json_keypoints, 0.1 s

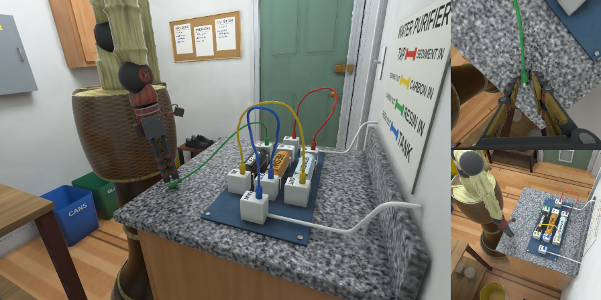R 417 -110 61, 7 13 -99, 90 -44 0, 28. Base. Camera 955 -460 357, -62 70 -36, 76 64 -6
{"arm": {"points": [408.7, -125.3, 179.9, 395.3, -99.2, 61.1, 438.4, -120.6, 61.3]}, "base": [0.0, 0.0, 0.000]}

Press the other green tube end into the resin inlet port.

{"arm": {"points": [407.8, -119.4, 168.3, 394.3, -93.2, 49.5, 437.4, -114.8, 49.6]}, "base": [0.1, 0.2, 0.000]}
